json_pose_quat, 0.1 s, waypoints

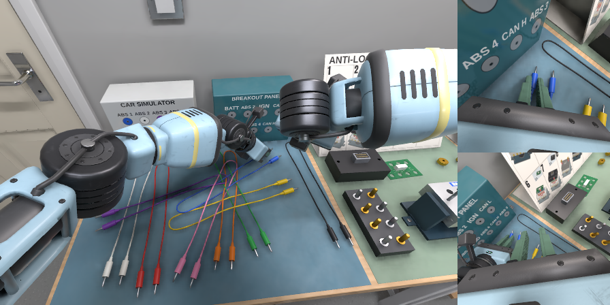R 577 -188 174, 56 -38 -74, -56 -83 0, 23. L 682 -113 16, 40 -55 -74, -81 -59 0, 11. Base. Head 0 46. Camera 194 0 513, 70 0 -72, 0 -100 0
{"right": {"position": [0.577, -0.188, 0.174], "rotation": [0.105, 0.891, -0.273, 0.346], "gripper": 0.023}, "left": {"position": [0.682, -0.113, 0.016], "rotation": [0.164, 0.830, -0.425, 0.323], "gripper": 0.011}, "base": [0.000, 0.000, 0.000], "head": [0.000, 0.800]}

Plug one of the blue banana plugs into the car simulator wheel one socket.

{"right": {"rotation": [0.103, 0.893, -0.270, 0.347]}, "left": {"position": [0.683, -0.112, 0.014], "rotation": [0.165, 0.830, -0.423, 0.322], "gripper": 0.000}, "base": [-0.001, 0.000, 0.000]}
